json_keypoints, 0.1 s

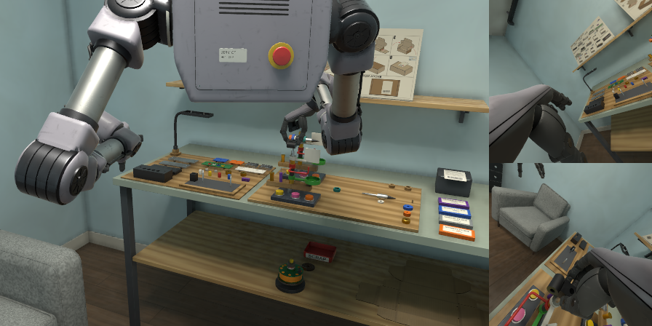R 547 -241 1003, -1 2 -100, 43 90 1, 19, tips 15 29 124, 22 64 125, 5 63 125, -12 42 56, -28 40 51. L 339 310 1030, 50 0 -86, -86 0 -50, 96, tips 15 12 123, 26 -105 124, 5 -106 125, -16 -106 122, -40 -102 103. Base. Camera -864 108 1377, 95 -12 -30, -12 -99 2
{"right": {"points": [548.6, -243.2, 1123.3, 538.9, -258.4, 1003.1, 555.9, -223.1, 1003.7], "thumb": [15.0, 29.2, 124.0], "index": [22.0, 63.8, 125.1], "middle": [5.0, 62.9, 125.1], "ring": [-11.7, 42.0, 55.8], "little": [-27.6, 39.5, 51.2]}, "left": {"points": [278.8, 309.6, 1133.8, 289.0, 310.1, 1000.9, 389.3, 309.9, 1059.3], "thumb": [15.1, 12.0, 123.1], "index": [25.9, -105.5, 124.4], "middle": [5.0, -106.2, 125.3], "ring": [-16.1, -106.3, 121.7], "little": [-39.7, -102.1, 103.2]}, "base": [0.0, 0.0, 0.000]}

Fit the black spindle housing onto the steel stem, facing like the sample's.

{"right": {"points": [547.6, -243.7, 1114.3, 541.1, -251.8, 994.1, 551.7, -229.6, 994.6], "thumb": [16.7, 43.5, 119.4], "index": [21.0, 57.2, 123.2], "middle": [5.0, 56.0, 122.1], "ring": [-11.6, 42.1, 55.7], "little": [-27.3, 39.2, 52.0]}, "left": {"points": [278.7, 309.5, 1133.8, 288.9, 310.0, 1000.9, 389.2, 309.8, 1059.3], "thumb": [15.0, 12.0, 123.1], "little": [-39.7, -102.0, 103.2]}, "base": [0.1, 0.0, 0.000]}
